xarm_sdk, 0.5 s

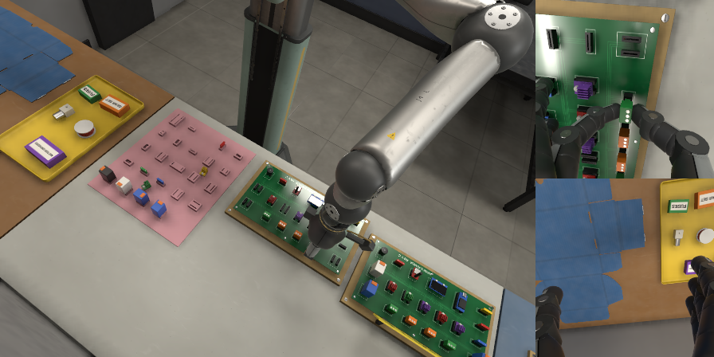R 536 -448 333, 0 0 -100, 0 100 0, 126, tips 0 -75 145, 23 74 147, 0 74 147, -23 74 147. L 460 500 53, -8 -1 -100, 100 5 -8, 6, tips 0 14 144, 23 -78 146, 0 -9 146, -23 -78 145. Base. Camera 795 484 728, -51 -21 -84, -56 82 13
right.set_servo_cartesian([535.9, -447.6, 333.4, 180.0, -0.1, -180.0])
right.set_gripper_position(850)
right.move_thumb(0.0, -75.3, 145.1)
right.move_index(23.0, 73.6, 146.7)
right.move_middle(0.0, 73.6, 146.7)
right.move_ring(-23.0, 73.6, 146.7)
left.set_servo_cartesian([460.1, 499.9, 53.3, -175.4, 0.5, 92.8])
left.set_gripper_position(37)
left.move_thumb(0.0, 13.8, 144.1)
left.move_index(23.0, -78.0, 145.5)
left.move_middle(0.0, -9.4, 145.8)
left.move_ring(-23.0, -78.2, 144.7)
base.move(0.0, 0.0, 0.0)

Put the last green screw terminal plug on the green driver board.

right.set_servo_cartesian([535.7, -448.2, 333.2, 179.9, -0.1, -180.0])
left.set_servo_cartesian([458.8, 499.9, 40.7, -175.4, 0.5, 92.8])
left.set_gripper_position(0)
left.move_thumb(0.0, -6.4, 134.0)
left.move_index(23.0, -78.1, 145.2)
left.move_middle(0.0, 20.2, 128.0)
left.move_ring(-23.0, -77.8, 144.8)
